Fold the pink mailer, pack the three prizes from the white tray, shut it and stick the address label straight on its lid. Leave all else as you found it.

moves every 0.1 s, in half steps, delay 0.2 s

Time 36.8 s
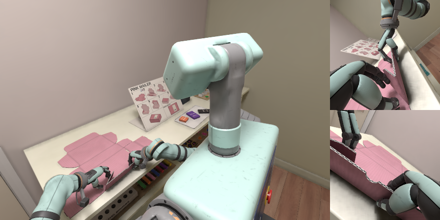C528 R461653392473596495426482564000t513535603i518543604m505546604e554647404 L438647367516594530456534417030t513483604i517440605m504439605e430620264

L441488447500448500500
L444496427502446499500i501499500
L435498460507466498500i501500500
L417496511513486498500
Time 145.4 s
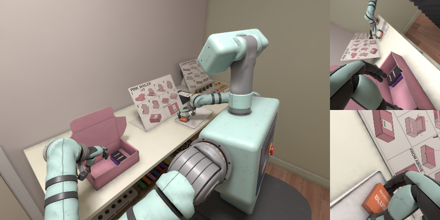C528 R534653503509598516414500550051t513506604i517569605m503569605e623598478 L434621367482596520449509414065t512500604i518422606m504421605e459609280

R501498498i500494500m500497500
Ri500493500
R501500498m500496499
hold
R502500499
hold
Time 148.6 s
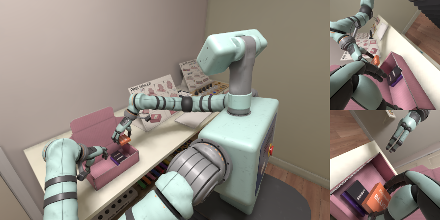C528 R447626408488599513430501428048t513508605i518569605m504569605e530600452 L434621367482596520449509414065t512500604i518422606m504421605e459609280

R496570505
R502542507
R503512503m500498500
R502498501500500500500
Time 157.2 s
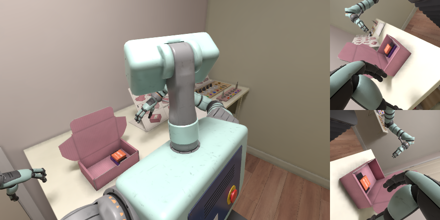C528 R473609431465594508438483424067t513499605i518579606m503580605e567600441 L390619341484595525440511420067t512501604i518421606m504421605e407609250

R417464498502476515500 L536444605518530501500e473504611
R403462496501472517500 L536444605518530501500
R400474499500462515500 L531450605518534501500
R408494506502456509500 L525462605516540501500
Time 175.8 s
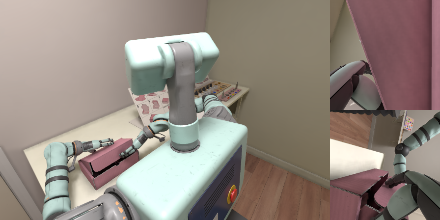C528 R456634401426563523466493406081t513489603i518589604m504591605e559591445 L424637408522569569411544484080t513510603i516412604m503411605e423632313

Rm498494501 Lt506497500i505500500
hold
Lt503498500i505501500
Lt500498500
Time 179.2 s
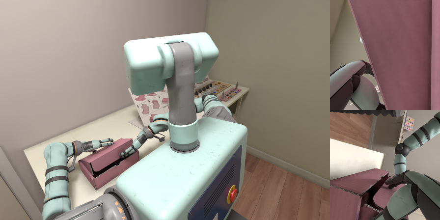C528 R456634401426563523466494406081t513489603i518589604m503589605e559591445 L424637408521569569411544484080t514506602i518411604m503411605e423632313

R503502497m498496501 L504506495498506512500
R506500495m498497501 L503508497498506512500t501500500
R506498493 L503508497498508512500t500499500
R508496494m497498501 L503508497498506512500i508501500
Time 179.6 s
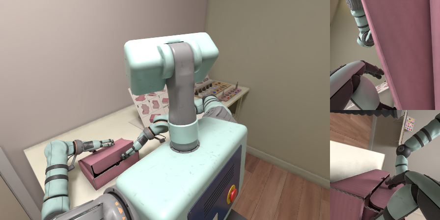C528 R457635400426563523465494406081t513489603i518589604m504588605e559592445 L424637408519571568409538486080t516507602i517410604m503411605e422631313

R511496493 L503508497498506512500t498502501
R517494492 L503508497498506514500t498504501
R523492492m499499500e520494497 L503506497498506514500i507501500
R539486495m501501499e535478496 L501506496498506514500t499502500
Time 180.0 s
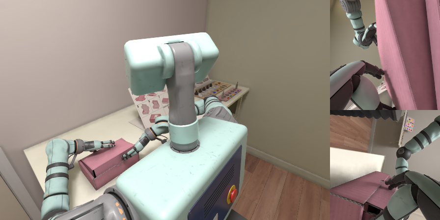C528 R459635399426563524465494406081t513489603i518589604m502587606e561594444 L424638408517573567406532489080t514508603i518411604m503411605e422630314

R546480499m502503499e545466495 L499506496495506515500t503501500i505500499
R532484499e528472496 L501506496490502518500t501501500i504499499
Re506488500 L502508494489498517500i504498499
L499506496492498512500i503498498
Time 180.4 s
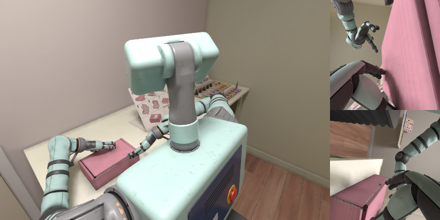C528 R467632399426563524465494407081t513489603i518589604m503588605e569589443 L425639408513576564403523492080t514511603i520412605m503411605e421629315

L499506496496500507500t500499500i503498498
Li504498499
Li504498499
Li505498499
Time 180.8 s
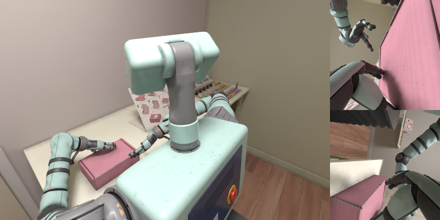C528 R468632399426563524465494407081t513489603i518589604m503589605e570588443 L425640408508579560402517490080t513511603i518410604m503411605e420627316

hold
R501498498 Li505498498
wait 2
R500498500 Li505498498
hold
Li505498498
Li505498498
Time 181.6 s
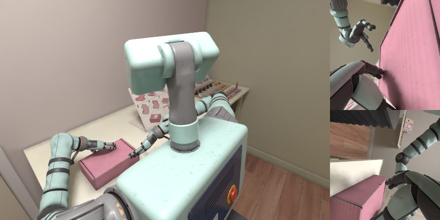C528 R468632399426563524465494407081t513489603i518589604m503589605e570588443 L425640408508579560402517490080t513510603i518409604m503411605e420627315

Li505498498
Li505498498
Li505498498
Li505498498
Li505498498
Li505498498
Li505498498
Li505498498
Li505498498
Li505497498
Li505497498
hold
Li505498498
Li505498498
Li505498498
Li505498498
Li505498498
Li505498498
Li505498498
Li505498498
Li505498498
Li505498498
Li505498498
Li505498498
Li505498498
Li505498498
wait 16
Li505498498
Li505498498
Li505499498
hold
Li505499499
Li505501501
hold
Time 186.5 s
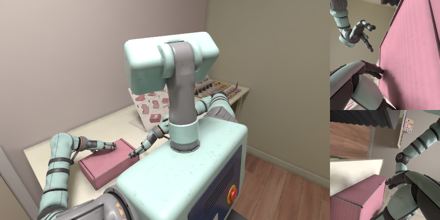C528 R468632399426563524465494407081t513489603i518589604m503589605e570588443 L424640408508579560402517490080t513510603i518408602m503411605e420627315

L501502498i504503502
Li504504502
Li504505502
Li504505502
Li504506502
hold
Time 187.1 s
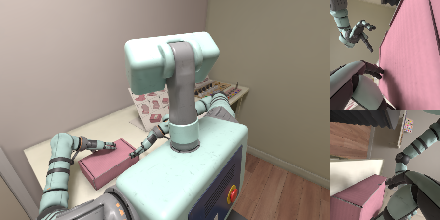C528 R468632399426563524465494407081t513489603i518589604m503589605e570588443 L425640408508579560402517490080t513511603i518408603m503411605e420627315

Li503507503
hold
Li503508503
Li503508503
Li503508503
Li503508503
Li503508503
hold
R502498492494500500500t500504501i500496501m500496500 L496502499504500499500t500490502i501508503m500504500
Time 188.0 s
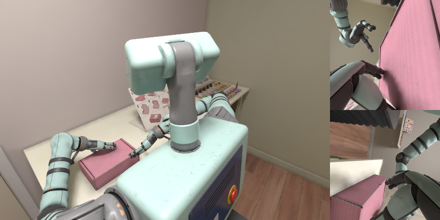C528 R468632399426563524465494407081t513489603i518589604m503589605e570588443 L425640408508579560402517490080t513511603i518410604m503411605e420627316

R511494478478496498500t500510501i500491501m500490500 L496498501516506482500t500485502i500511502m500510500
R517492463462494495500t500512501i500488501m500488500 L494484505526510470500t500484501i499513501m500512500
R519492458455494497500t500513500i500488500m500488500 L494456507525510472500t500487500i499509500m500512500
R520490462454496499500t500512500i500489500m500488500e465424513 L495436503515504479500t500489500i500505498m500512500
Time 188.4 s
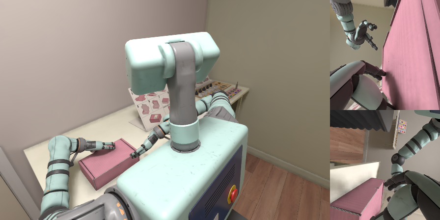C528 R469632397426565518466487407078t513494604i517584605m503585605e570586443 L425640408514575564403524493076t512504604i518415606m503415605e420628316

R521486473455500503500t500512500i500489500m500488500 L494434492493490489500i500507499m500511500
R521482479456502508500t500513500i500488500m500488500 L493446481474476496500i500510500m500505500
R518480489459506513500t500512500i500489500m500489500 L493464475463468499500t500498500i500505500m500504500
R516478501460510515500t500507499i500496499m500498499 L495482474458466500500m500501500
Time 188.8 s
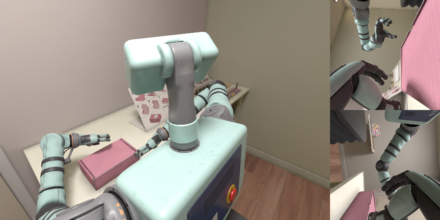C528 R473630390426567493468456416048t513509604i517569606m503569605e566574445 L424628409526567570408539496047t513489605i518427605m503431605e419626317

R517478513462516516500t500498500i500499500m500499500 L495488474458466500500t501484497i500509499m500506499
R518478524464522516500t500501500i500498500m500497500 L493488473458466500500t500499500i500501500m500501500
R521478533468526518500t500510498i500493499m500496499 L492490472456466500500t500503500i500501500e470468489
R523480540470530518500t499500500i500499500m500499500 L493490473456464500500i500498500
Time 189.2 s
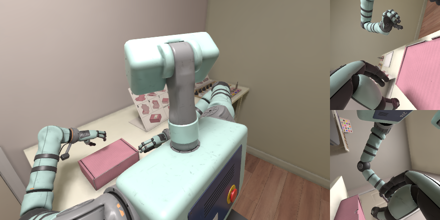C528 R477625390418553480467427440031t513518604i517561605m503561605e571575444 L422624402509587548415531458031t513480604i518437605m503436605e412622310

R526484547473534515500t500502500i500498500m500499500 L493490475456464500500
R528488552476536512500t501513497i500491498m500495499 L492490477463470499500
R531492557478538510500t501500500i500499500m500500501 L496494486479484500500
R533494564481542509500t500496501i500503501m500501501 L500496494
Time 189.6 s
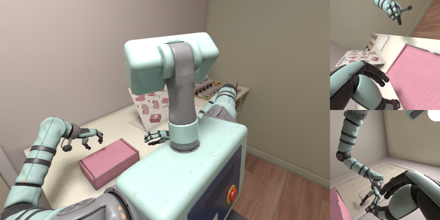C528 R481621399409541489466414463024t513521604i517557605m503559605e579577441 L420623397500598522428515432038t513486604i518435605m503435605e405614308

R529492578484542506500i500506501
R525490593486540504500
R517492605489536501500
R509492609494530498500
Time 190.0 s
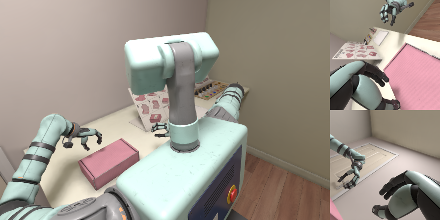C528 R489619418407535513464407490023t513522604i517557605m503558605e585575437 L419622395499599512433509426039t513486604i518435605m503435605e403610308

R504490597499524498500e515492490
R504490585499522498500e525512485
R505492583497522497500e528518483
R506490598497524497500e520520489 Le502498501
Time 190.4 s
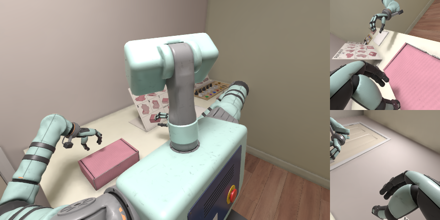C528 R491618441412537530462408502024t513521604i517558605m503558605e589572435 L419623395499599512433509426039t513486604i518435605m503435605e403610308

R506490612497526495500e506518495
R504490618497528495500
R502488620497528497500
R502486620497528497500
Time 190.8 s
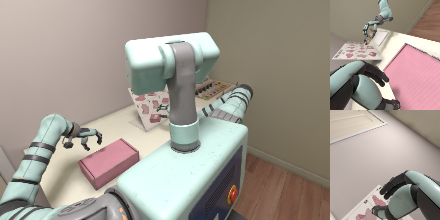C528 R493617464420540544460409511024t513521604i517558605m503558605e593575432 L419622395499599513433509426039t513486604i518435605m503435605e403610308

R504486618497528495500
R505488616497528495500
R504488612497528495500
R503490597497524497500e468524518
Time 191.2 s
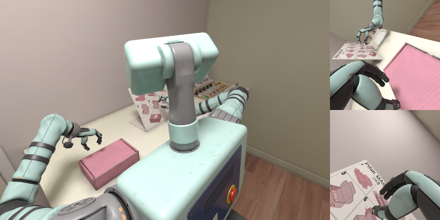C528 R494616492431544558461410522024t513521604i517558605m503558605e590578434 L419622395499599513433509426039t513486604i518435605m503435605e403610308

R502490571499518498500
R500492534
hold
R499494498
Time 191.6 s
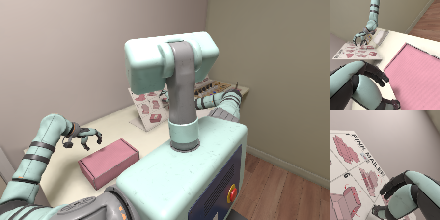C528 R495615511442546567463411529024t513521604i517558605m503558605e585583437 L419622395499599513433509426039t513486604i518435605m503435605e403610308

hold
B500499500
B499493500
B497483500
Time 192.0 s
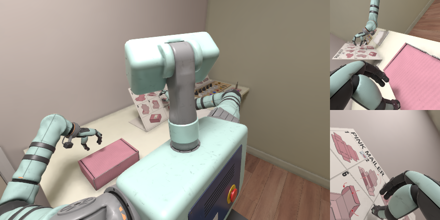C528 R495614511442546567463412529024t513521604i517558605m503558605e584584438 L419622395499599513433509426039t513486604i518435605m503435605e403610308

B495473501
B493463501
B491454500
B489447500
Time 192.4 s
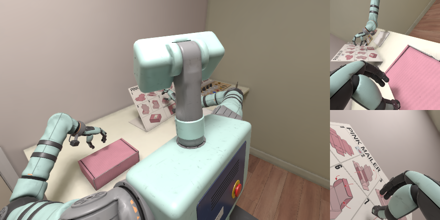C528 R501614516442546567463412528024t513521604i517558605m503558605e589584442 L425622400499599513433509426039t513487604i518435605m503435605e408610312

B489442501
B488437501
B488435500
B488435500
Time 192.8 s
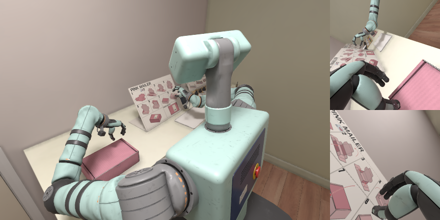C528 R521614531442546567463412529024t513521604i517558605m503558605e608584456 L446622414499599513433509426039t513486604i518435605m503435605e427610325

B488437501
B488440501
B490445500
B491451500
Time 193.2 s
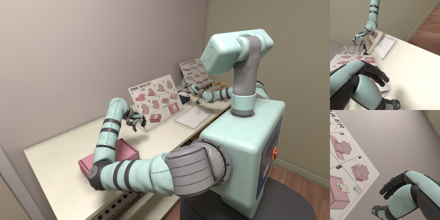C528 R544615549442546567463412529024t513521604i517558605m503558605e631584473 L469622432499599512433508426039t513486604i518435605m503435605e450610342

B492459501
B494468501
R498494493 B496477500
B498488500
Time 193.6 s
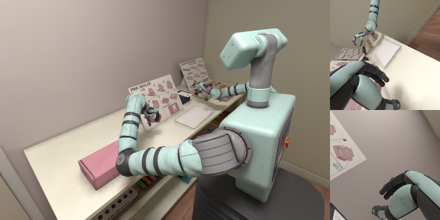C528 R560615561441546567463412529024t513521604i517558605m503558605e648584487 L485622444499599512433508426039t513486604i518435605m503435605e468610355

hold
L495498494
hold
hold
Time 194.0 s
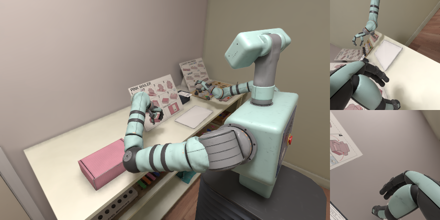C528 R564615564441546567463412528024t513521604i517558605m503558605e653584491 L489622447499599512433509426039t513486604i518435605m503435605e473610359

hold
hold
hold
hold
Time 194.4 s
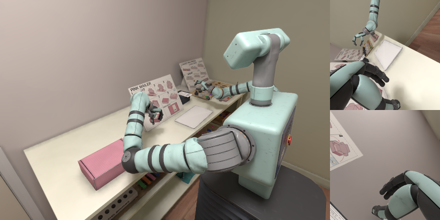C528 R564615564441546567463412529024t513521604i517558605m503558605e653584491 L489622447499599512433509426039t513486604i518435605m503435605e473610360

R502524494
R505556497
R499576504
R491580508
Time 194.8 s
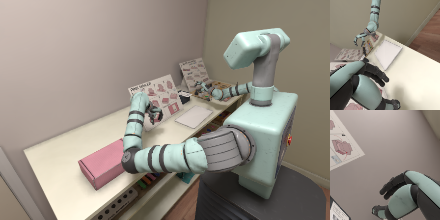C528 R564619563442546567463412528024t513521604i517558605m503558605e653585491 L488622447499599513433509426039t513487604i518435605m503435605e473610359

R481566513
R475544515
R483520508
hold
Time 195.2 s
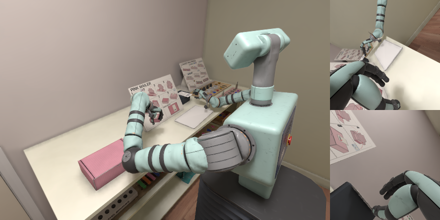C528 R561635566441546567463411528024t513521604i517558605m503558605e647599491 L488622447499599512433509426039t513486604i518435605m503435605e473610359

hold
hold
R501496498
hold
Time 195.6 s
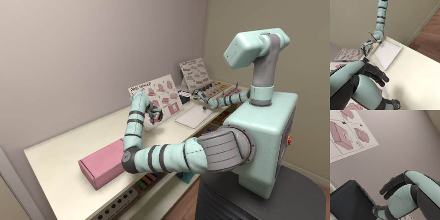C528 R560637567441546567463412528024t513521604i517558605m503558605e644602491 L488622447499599513433509426039t513487604i518435605m503435605e473610359

R491496503501502498500
R480498513502506494500
R471500519500510492500
R468498522500510492500
R476498518502508494500
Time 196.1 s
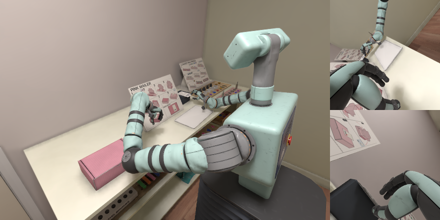C528 R558637568443546568462412529024t513521604i517558605m503558605e641603492 L488622447499599513433509426039t513486604i518435605m503435605e473610359

hold
R499494498
hold
hold
